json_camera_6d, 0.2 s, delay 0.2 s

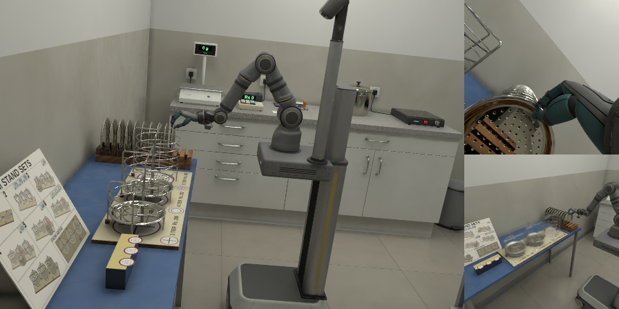R -265 -131 2109, -76 63 18, -65 -72 -24, 0, tips 13 34 104, 17 46 105, 4 46 105. Base. Camera 1511, 10 -95 -29
{"arm": {"position": [-0.265, -0.131, 2.109], "rotation": [0.025, 0.297, -0.955, -0.651, -0.720, -0.241], "gripper": 0.000, "thumb": [0.013, 0.034, 0.104], "index": [0.017, 0.046, 0.105], "middle": [0.004, 0.046, 0.105]}, "base": [0.000, 0.000, 0.000]}

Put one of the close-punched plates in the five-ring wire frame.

{"arm": {"position": [-0.258, -0.189, 2.092], "rotation": [0.025, 0.296, -0.955, -0.650, -0.721, -0.241], "gripper": 0.000, "thumb": [0.015, 0.050, 0.097], "index": [0.017, 0.035, 0.100], "middle": [0.004, 0.041, 0.102]}, "base": [0.000, 0.000, 0.000]}
